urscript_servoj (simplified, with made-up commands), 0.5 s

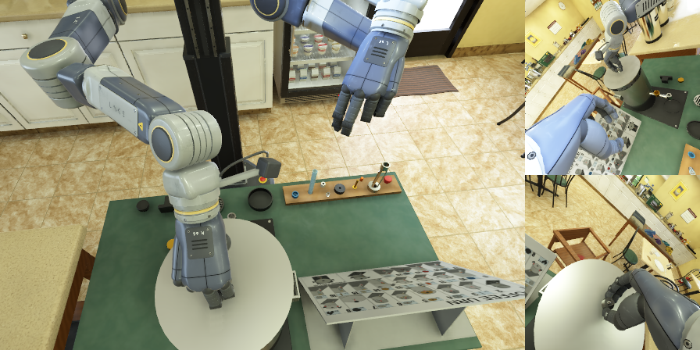R joints -8 92 -85 36 61 -68 47, 699 54 353, 0 0 -100, 100 2 0, 16, tips 16 30 124, 25 61 125, 7 60 125, -10 43 56, -22 42 51. L joints 60 78 -42 95 83 -102 -7, 476 295 470, 0 0 -100, -83 56 0, 36, tips 15 -21 124, 24 -72 126, 6 -72 125, -10 -40 66, -21 -39 60. Torso joints 650. Base. Camera 830 113 807, -59 4 -81, 10 100 -2
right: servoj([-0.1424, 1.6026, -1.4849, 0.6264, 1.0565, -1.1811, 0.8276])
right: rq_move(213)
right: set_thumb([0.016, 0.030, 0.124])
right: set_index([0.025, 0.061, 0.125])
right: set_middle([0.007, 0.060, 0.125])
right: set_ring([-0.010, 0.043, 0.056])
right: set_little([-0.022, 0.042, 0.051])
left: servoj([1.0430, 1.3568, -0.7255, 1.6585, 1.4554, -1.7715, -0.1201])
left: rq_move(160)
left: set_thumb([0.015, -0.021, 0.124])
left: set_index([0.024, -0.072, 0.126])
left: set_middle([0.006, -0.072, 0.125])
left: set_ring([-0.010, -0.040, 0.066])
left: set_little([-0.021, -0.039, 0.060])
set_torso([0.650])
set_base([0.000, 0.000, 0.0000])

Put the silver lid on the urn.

right: servoj([-0.1520, 1.5919, -1.4870, 0.6199, 1.0471, -1.1720, 0.8357])
right: rq_move(252)
right: set_thumb([0.018, 0.050, 0.118])
right: set_index([0.022, 0.050, 0.122])
right: set_middle([0.006, 0.052, 0.121])
right: set_ring([-0.010, 0.044, 0.055])
right: set_little([-0.021, 0.041, 0.052])
set_base([0.000, 0.000, 0.0002])
